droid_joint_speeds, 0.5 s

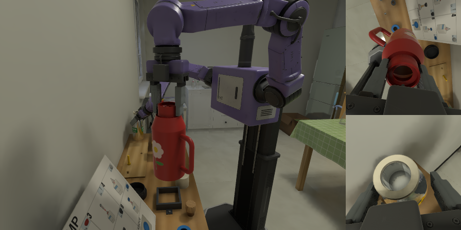R joints 121 59 27 113 -116 -79 144, 527 -441 134, 46 -55 -69, -77 -64 0, 94. L joints 155 18 8 75 9 -97 80, 551 323 430, 0 0 -100, 73 -68 0, 53. Torso joints 810. Base. Camera 694 763 564, -32 -90 -31, -94 34 -1

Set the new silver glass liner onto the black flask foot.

[0.00, 0.01, -0.01, 0.00, -0.02, 0.01, -0.02, 0.26, 0.00, 0.00, 0.00, 0.00, 0.00, 0.00, 0.00, 0.54, 0.000, 0.000, 0.000, 0.000]
